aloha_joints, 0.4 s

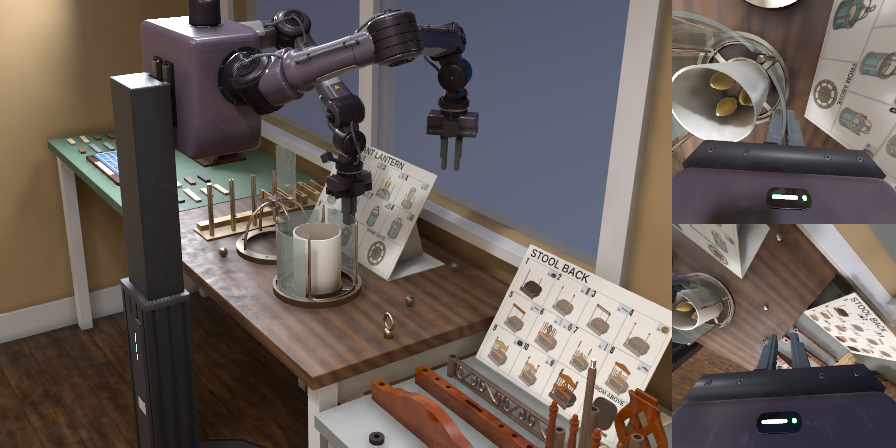R joints 128 52 -132 97 -77 21 86, 500 -334 367, 0 0 -100, 68 -74 0, 18. L joints 97 -9 -124 88 -55 7 100, 392 -78 168, 1 0 -100, 100 5 1, 5. Torso joints 927. Base. Camera -740 -1761 990, 50 78 -38, 84 -54 0
[1.690, -0.156, -2.165, 1.536, -0.965, 0.128, 1.749, 0.04, 2.237, 0.904, -2.299, 1.686, -1.347, 0.364, 1.503, 0.16, 0.927, 0.000, 0.000, 0.000]

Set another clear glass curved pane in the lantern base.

[1.677, -0.153, -2.171, 1.528, -0.955, 0.126, 1.741, 0.16, 2.237, 0.904, -2.299, 1.686, -1.347, 0.364, 1.503, 0.16, 0.928, 0.000, 0.000, 0.000]
